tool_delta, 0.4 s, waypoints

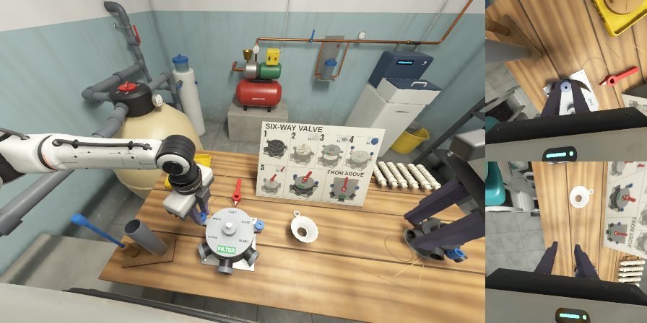R 335 308 120, 0 100 0, 34 0 94, 42. L -125 471 222, 0 100 0, 42 0 91, 24. Base. Head 9 46. Camera 587, 0 72 69, 100 0 0

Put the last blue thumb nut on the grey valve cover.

R500500500500500501500 L500500509500500500476 B500500500 E501500
